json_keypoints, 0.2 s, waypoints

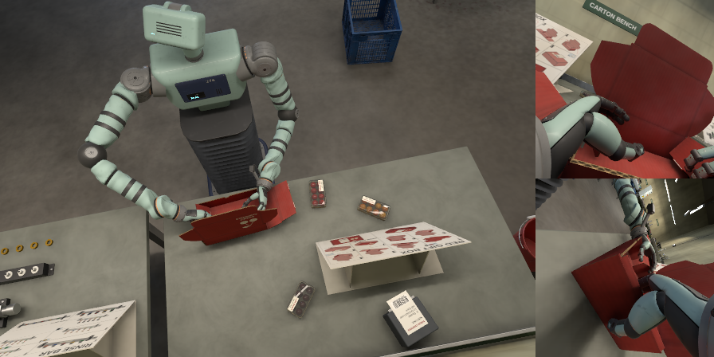R 540 -108 831, 36 13 -92, -9 99 10, 39, tips 13 18 104, 18 68 105, 3 70 105. L 528 68 861, 47 -86 -19, -87 -41 -26, 43, tips 13 -13 105, 18 -66 106, 4 -70 105. Base. Camera 1011 179 2096, -44 -1 -90, 17 98 -9
{"right": {"points": [497.1, -123.2, 941.8, 542.6, -136.9, 827.7, 537.5, -78.8, 833.8], "thumb": [13.1, 17.7, 103.8], "index": [18.0, 67.5, 105.5], "middle": [3.4, 70.2, 105.1]}, "left": {"points": [472.3, 171.3, 884.4, 501.0, 54.7, 853.1, 555.7, 80.7, 869.3], "thumb": [13.0, -12.7, 104.6], "index": [17.7, -66.3, 105.5], "middle": [4.4, -69.7, 105.1]}, "base": [0.0, 0.0, 0.000]}

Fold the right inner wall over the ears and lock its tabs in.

{"right": {"points": [491.5, -124.3, 936.0, 544.1, -134.0, 826.1, 540.5, -88.1, 830.0], "thumb": [13.1, 25.2, 102.8], "index": [17.5, 58.9, 104.4], "middle": [3.4, 66.2, 104.5]}, "left": {"points": [473.0, 172.6, 879.1, 501.6, 55.6, 849.7, 555.9, 81.4, 865.5], "thumb": [12.4, -12.7, 104.6], "index": [17.6, -65.8, 105.5], "middle": [3.3, -66.3, 105.2]}, "base": [0.1, 0.0, 0.000]}
